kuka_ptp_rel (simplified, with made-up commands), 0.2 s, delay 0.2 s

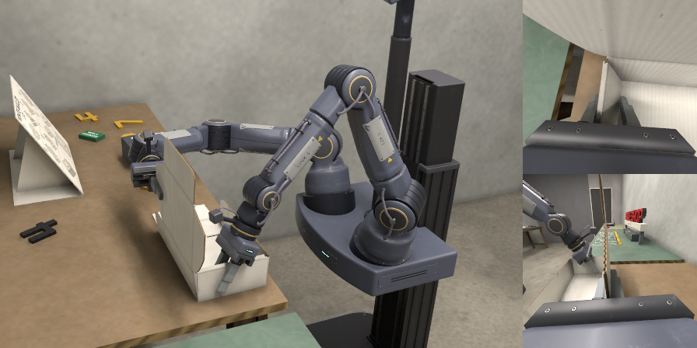R joints 34 80 85 67 -20 61 -78, 602 -20 153, 1 99 -13, 100 0 6, 3. L joints -46 38 -54 108 11 17 -6, 541 215 33, 50 10 -86, 5 -99 -9, 36. Torso joints 403. Base. Camera 905 1285 844, -36 -83 -43, -92 39 2

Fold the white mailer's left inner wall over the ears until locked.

R: GRIP(0.0)
L: PTP_REL {A1 0.53, A2 -0.47, A3 0.21, A4 -0.09, A5 -0.15, A6 0.13, A7 -0.47}
L: GRIP(25.7)
